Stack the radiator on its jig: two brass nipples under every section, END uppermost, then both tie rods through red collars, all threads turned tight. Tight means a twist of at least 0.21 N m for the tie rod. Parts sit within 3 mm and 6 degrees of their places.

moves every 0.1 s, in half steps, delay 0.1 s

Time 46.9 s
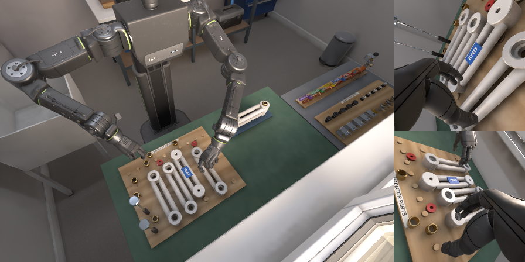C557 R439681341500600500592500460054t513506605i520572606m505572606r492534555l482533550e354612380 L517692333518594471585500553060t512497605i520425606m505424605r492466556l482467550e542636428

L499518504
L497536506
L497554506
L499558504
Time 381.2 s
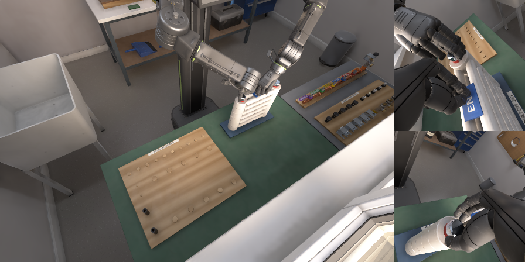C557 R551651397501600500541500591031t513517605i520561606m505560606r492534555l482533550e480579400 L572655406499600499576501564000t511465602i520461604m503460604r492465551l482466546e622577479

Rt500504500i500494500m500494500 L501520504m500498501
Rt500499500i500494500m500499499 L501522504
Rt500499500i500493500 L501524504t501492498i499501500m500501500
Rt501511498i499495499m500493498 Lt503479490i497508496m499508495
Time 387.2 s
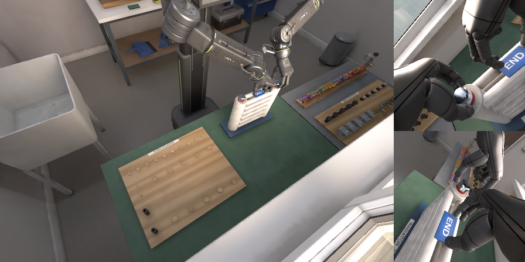C557 R574652407500600500594500534035t512515605i520563606m505563605r491534556l482533550e487573399 L595651420500600500458500591036t513485604i520436605m505436605r492466555l482467550e632579495

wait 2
R497498503
hold
L499498504
hold
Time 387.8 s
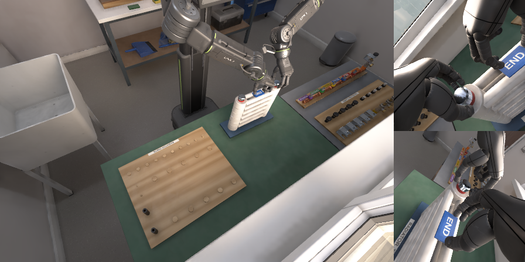C557 R574652407500600500594500534035t512515605i520563606m505563605r491534556l482533550e487573399 L595651420500600500458500591036t513485604i520436605m505436605r492466555l482467550e632579495

hold
hold
Rt500502500i500498500m500499500
R499500501t500506500i500494500m500495500
R499510501i500494500
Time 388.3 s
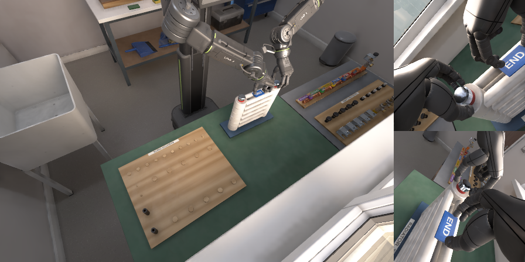C557 R574652407500600500594500534033t512516605i520562606m505562605r491534556l482533550e487573399 L595651420500600500458500591036t513485604i520436605m505436605r492466555l482467550e632579495

R497520503t500506500i500494500m500495500
R499524504t500506500i500494500m500495500
R497524503t500505500i500494500m500495500
R497526503t500506500i500494500m500495500 L499500501
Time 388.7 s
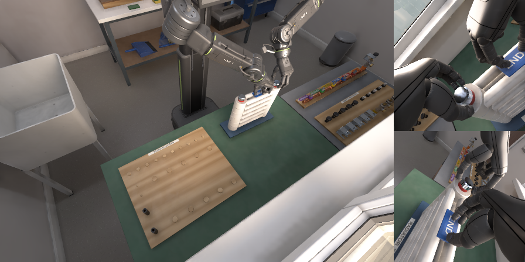C557 R574654407500600500594500533021t512522605i520554606m505556605r491534556l482533550e488574400 L595651420500600500458500591036t513485604i520436605m505436605r492466555l482467550e632579495

R499532501t500507499i500493499m500495500
Rt501507499i499493499m500495500
Rt501508499i499494500m500495500
Ri500495500m500495500
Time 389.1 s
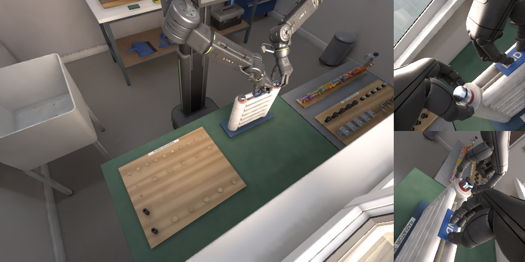C557 R573654407499600499594501533012t512523605i520546605m505549605r491534556l482533550e488575400 L595651421500600500458500591036t513485604i520436605m505436605r492466555l482467550e632579495

Rm500495500
Rm500495500
Rt500509499m500496500
hold
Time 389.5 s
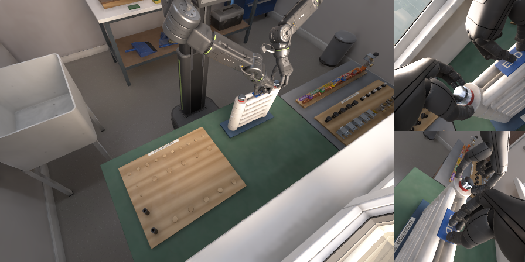C557 R574654407499600499594501533007t513523605i520542605m505543605r491534556l482533550e489575400 L595651421500600500458500591036t513485604i520436605m505436605r492466555l482467550e632579495

Rt500509499 L506500497t500495500i500505500m500505500
Rt500509499 L510502496
Rt500510499 L511502497i500505500m500505500
L510502498t500496500i500505500m500499500
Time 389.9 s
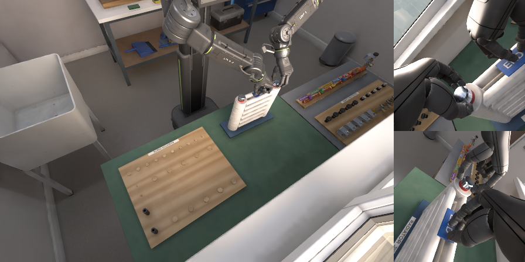C557 R573654407499600499594502533005t513524605i520542605m505542605r491534556l482533550e489575400 L595651420500600500458500591028t513481604i520440605m505440605r492466555l482467550e632579495

Rt500511499 Lt500496500i500505500
Rt500512499 Lt500495499i500504499m500503499
L504502499501502501500t501481494i499510497m500512497r500500498l500500498
Rt501515496i499496499m500497498r500500499 Lt503469487i498517494m499517494l501500498
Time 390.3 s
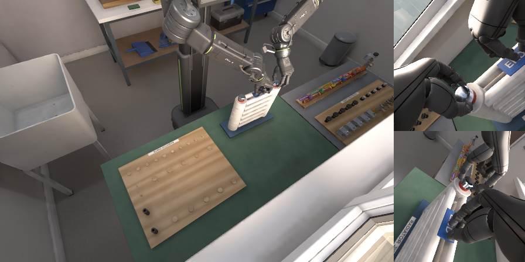C557 R573654407499600499594502533004t513525607i520542605m505542605r491534556l482533550e489575400 L596651420500600500458500591025t513479604i520442606m505441605r492466555l482467550e632579496

Rt501520494i498495498m499495497r500500498l501501498 L504502499500522500500t504466484i497520493m499517493r500500498
Rt501522493i498495498r500500497l501500498 L504502499500556500500t502473489i497516495m500512495r500500498l501500498
Rt502524492i499496498m500496498l501500498 L504500499500588500500t502477491i497514495m501510496r500500498e517458519
Rt502526490i499496498m500496498r500500498l500500498 L504502499500606503500t501474489i498516494m501512495r500500498l500500498
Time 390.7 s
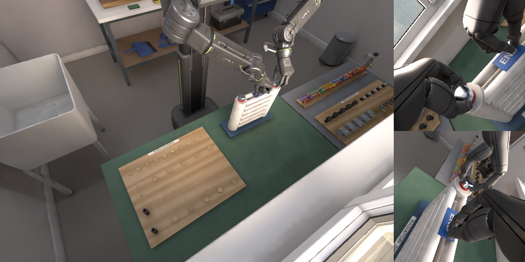C557 R573654407498600499594502533000t513528606i518537603m504537603r492534553l482533548e489575400 L596651420500600501475500597022t514477604i520442605m504443605r492466552l483467548e633578497

Rr500500498l500500498 L506500497499590501500t501475490i498516495m500511495r500500498l500500498
Rt502521492i499497499m499498499r500500498l500500498 L503498497499556501500t500476490r500500498
Rt502521491i498496498m499497498r500500498l500501498 Lt498472488i498518494m500512495r500500498l500500498
Rt502521492r500500498 Lt498469486i498520493m500514494r500500498l500499498
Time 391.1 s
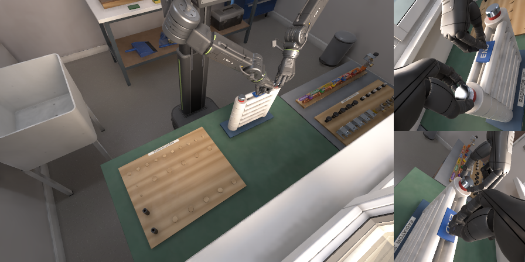C557 R573655407499600499594501533000t513532605i519538604m505537603r492533551l482533546e488575400 L596651420500600501522499598022t517477604i519442605m504444604r492466550l482467545e635569498

Rt502520492r500501498l500501498 Lt498467485i498521493r500499498
Rt502519492i499495498r500501498 L503500497
Rl500501499 Ll500499499
Ri499495498r500501499l500501499
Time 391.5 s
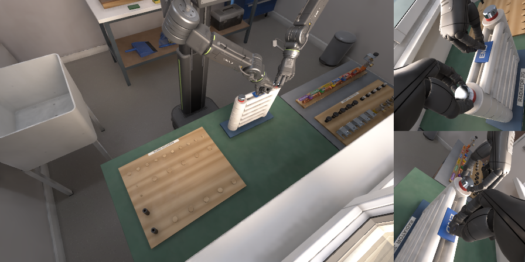C557 R573655407499600499594501533000t513533605i519539604m504537602r492534548l482534543e488575400 L596651420500600501523499597021t516477604i520442605m504444604r492465548l482466544e635568497

Rt501518492i499496498r500501499 Lt498467484i498520493m501514494r499499499
L501500499499504501500
Rr500501499 L501500499499514501500
L501500499500528500500
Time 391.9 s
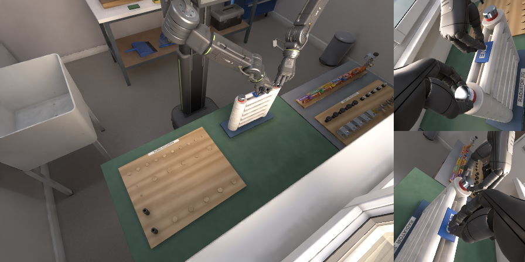C557 R573655407499600499594501533000t512533604i519538604m504536602r492535547l482535543e488575400 L596651420500600501524499597021t515477604i520443605m505444605r491465547l482466543e635568497

Ri499497498e501520504 L501500499500538500500e481436456
L500500500501542501500e468420441
Rt501517492i499497498 L506498497499540499500t497467484r500499500l500499500e475448457
Rm500498499 L504498496499538499500e496498493
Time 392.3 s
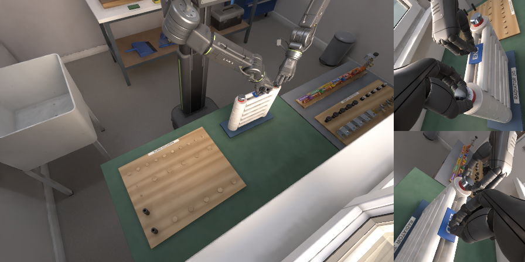C557 R573655407499600499594501533000t513534604i520539604m504536602r492536547l482535543e488575400 L596651421499600502544499590021t515477604i521443605m504444605r491465547l482465543e633560492

L504498496499534499500
L504498499499534501500
Rt501516494i499496499 L504500499499532501500
L504500499499532501500
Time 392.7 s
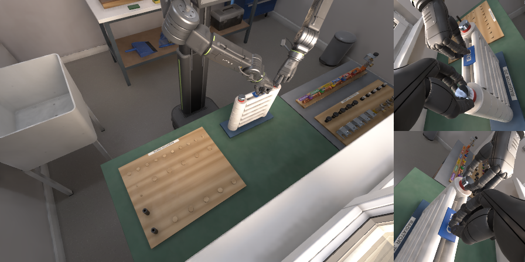C557 R573655407500600499594501533000t512535603i520539603m504537602r492536547l482535543e488576400 L596651420500600501560499580021t517477604i521443605m504444605r491464547l481465543e633562492

Ri498496499 L504500499500532500500t493467484
Rt502517494 L504500499500532500500
Ri498496498m500497498 L503498500500530500500
L504500499499522501500
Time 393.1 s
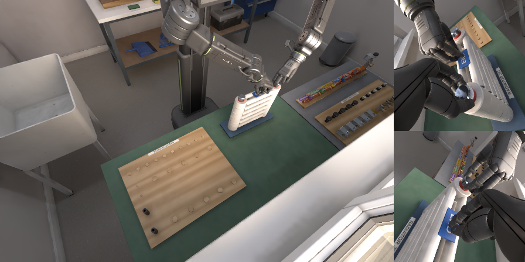C557 R573655407500600499594500533000t512535603i519539604m504537603r492536547l482535543e488576400 L596651420501600501573499568021t518477604i521442605m504445605r491464547l481465543e634570495

Rt502517493i498494497 Lt491467484
R503502500500500500500 L504502499500496500500
hold
hold
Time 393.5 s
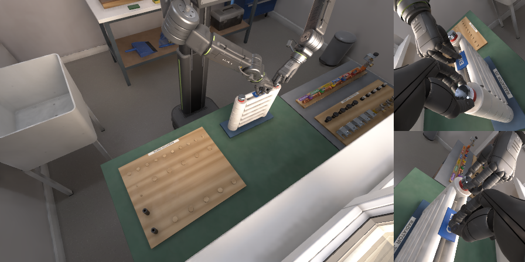C557 R573655407499600499594501533000t512537603i520539604m504537602r492536547l482535543e488575400 L596651420500600501576499565021t517477604i521442605m504445605r491464547l481465543e634572495

Lt490467484
R501502501
hold
L500500500500500500500
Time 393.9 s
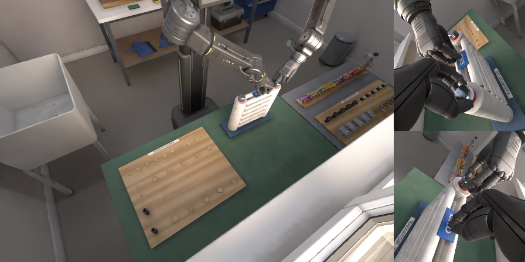C557 R574655406500600499594500533000t512537603i520539604m504538603r492536547l482535543e488575400 L596651420500600501575499566021t516477604i522442605m505444605r491464547l481465543e634571495

hold
hold
hold
L501500499t496471487i497517494m500513494
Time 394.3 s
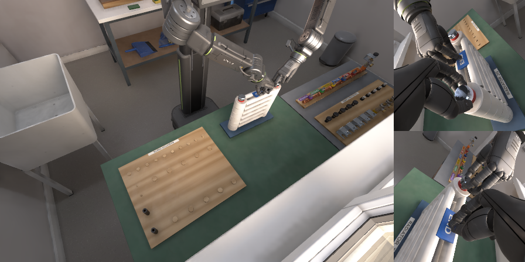C557 R574655406500600499594500533000t512537603i520539604m504538603r492536547l482535543e488575400 L596651420500600501575499567021t515477604i522443605m505444605r491464547l481465543e634571495

R497502500t501508497i499500500m501502501r500500501l500500501 L504502499t496488496i498507498m500506498
Rt500488502i501516503m501519504r500498503l501499503 Lt500501500i500499500m500500501
Rt500471502i501527502m501532503r500499505l501498506 Lt500501500m500499500
Rt500470501i501528501m500527502r500499504l500499503 Lt499501500i500499500m500498500
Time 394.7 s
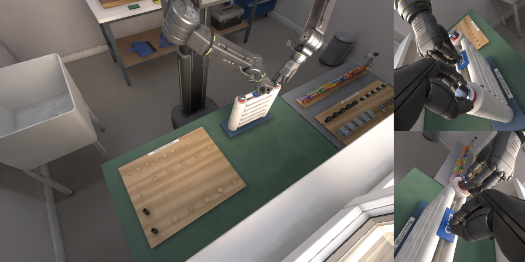C557 R574655406500600499594500533001t512533604i520545605m505548605r492534549l482534545e488575400 L596651420500600501575499566025t516479604i522441606m504443605r491464547l481465543e634571495

R500500503t500473499i500525499m500522499 L500498500t499501500i500499500m500498500
R500478503t500487498i499524497m500515498r500500502l500500501 L499482501t499504500i499496500m500496500
R496450501t500496499i498520496m500506499 L499464504t499510500i499491500m500490500r500500503l500500502
R475422500500506500500t500501500i499505499m500499500r500500502 L502444516500494500500t498514500i498487500m501485500r500502505l501502504
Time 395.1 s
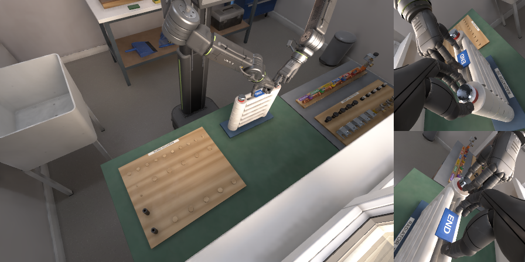C557 R574653406500600500594500533061t513503604i520577604m505576605r492534553l482534548e487575400 L596650420500600501575499566031t515482604i522437606m504439605r491464547l481465543e634571495

R448410500500512500500i500495502r500500502l500500501 L503432528500488500500m501489500r500501503l501502505
R412426496500522500500i501492502l500500501 L508438547500478500500t499507500i499495500r500501504l500501503
R382446492500530500500l500500501e395426499 L512454562500470500500r500501504l500500502
R367466491501534501500l501499501e374448509 L514466572501464501500r500501503e524462573
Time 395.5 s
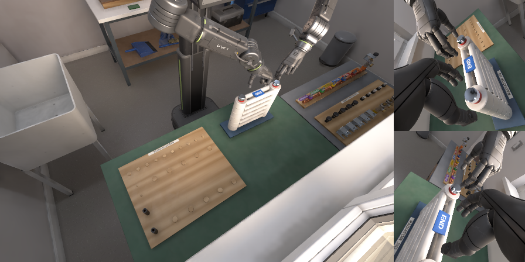C557 R565640405500600499597500525057t513505604i520575605m505574605r492534555l482533549e478564398 L598640425501600500569499572055t513494604i520426606m505427605r491465553l482466548e637563501

R361472491501536501500e359476520 L516472576501462501500l500500501e521486587
R360474493501536501500 L516474576501462501500r500500501e520508597
R364476491501536501500 L515474573501464501500l500500501e514512595
R381478494501532501500e368516550 L512478562500470500500e507510576
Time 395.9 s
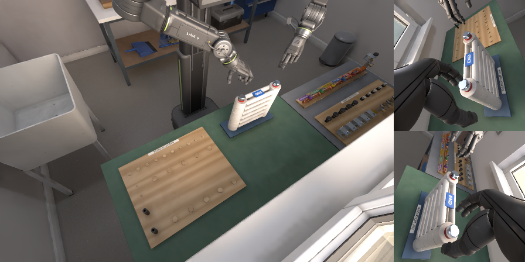C557 R541635403500600499600500505057t513505604i520574605m505574605r492534555l483533550e455558400 L601635437500600501552499586056t513495604i520426606m505427605r491466555l482466549e641559516

R405484495501524501500e395524549 L509484548500478500500
R441492495501516501500e434518534 L505490527l501501500
L503496511503494500500
R492500500 Ll501501501
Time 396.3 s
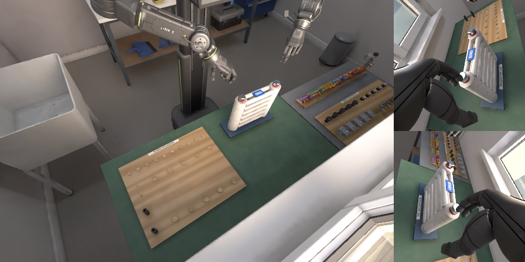C557 R527632402500600500600500491057t513505604i520574605m505574605r492534555l483533550e435561409 L603632444500600500541500591056t513495604i520426606m505427605r491466556l482467550e642560528

R499500501499500501500
L500500503500500500500
hold
L496498504
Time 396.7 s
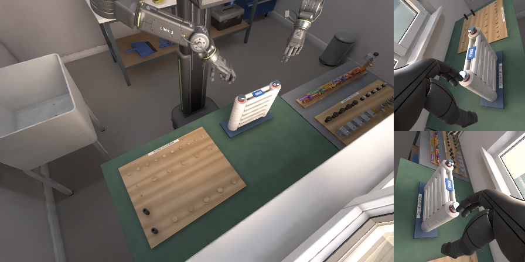C557 R526632402499600500600501491057t513505604i520574605m505574605r492534555l483533550e434561409 L603633444500600501540499592056t513495604i520426606m505427605r491466556l482468550e642560528

hold
hold
R513502501500496500500t500506500i500493500m500495500 L497504492500492500500t500494500i500504500m500505500
R527504504500494500500t500511500m500490500 L494508486500484500500i500509500
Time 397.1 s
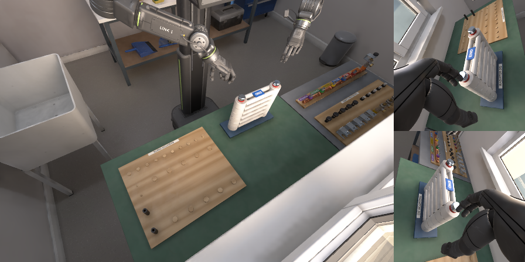C557 R526632402499600499600501491056t513505604i520574605m505573605r492534555l483533550e434561409 L603633444500600501540499592056t513495604i520426606m505427605r491466556l482468550e642560528

R548506508500488500500t500505500m500495500 L491512475500472500500t500494500m500505500
R567508512500484500500t500504500i500495500m500495500 L488516466500462500500t500495500i500504500m500505500
R579508513501478499500t500499500i500499500m501500500 L487518462499458499500t500496500m500502500
R588508513501478499500t500505500i500498501m500497500 L487520459499456499500t501484498i499508499m500508499r500500498l500500498
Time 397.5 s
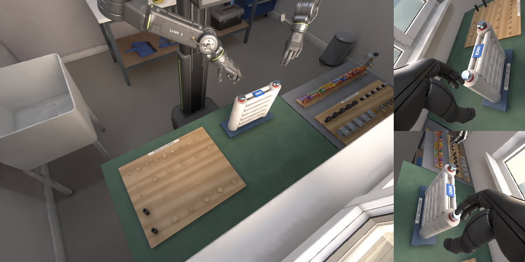C557 R535633403499600500600501498041t513512604i520566605m505565605r492534555l483533550e441561405 L602635440500600502524498597041t513488604i520434606m505434605r491466556l482468550e642562523

R589510514501476499500t500501500i500498500e597498469 L485520458499454499500t500499500i500503500m500502500r500500499l500499500
R589510514500476500500t500503500i500498500 L485518458499454499500i500499500r500500501
R588512513499476499500t501509498i500494499m500495499r500500499l500501499 L485518458497454500500m500498500r500500501l500500501
R588514513499478499500t500503500i500499500m500499500r499500500l500501500 L485518458497454500500i500498500e482530438
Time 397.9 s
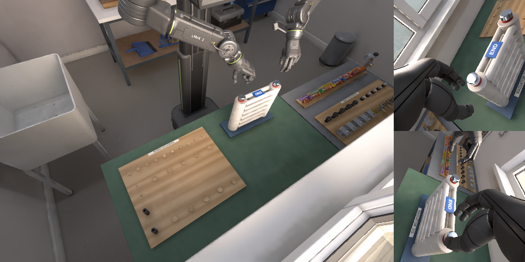C557 R550635405499600500599501512036t513515604i520564605m505563605r492534555l483533550e458561400 L600638432500600501497499600035t513484604i520437606m505436605r491466556l482467550e641568515

R585522515500478497500t500499500m500501500r500500501l500500501 L485518458497454500500m500499500e479526435
R582530515501476499500 L484518459499454499500
R575542514501476499500 L485520463499458499500
R565548513499478499500 L487522471500464500500
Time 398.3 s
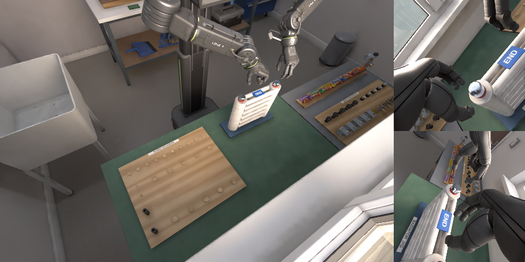C557 R565639407499600501597501526034t513517604i520563605m505563605r492534556l482533550e474564398 L597642425500600500470500596038t513486604i520435606m505435605r492466556l482467550e637573504

R548552510499484499500 L493528479500476500500
R530550509 L494534489500486500500
R513546507 L496540496
R503538506 L497538500
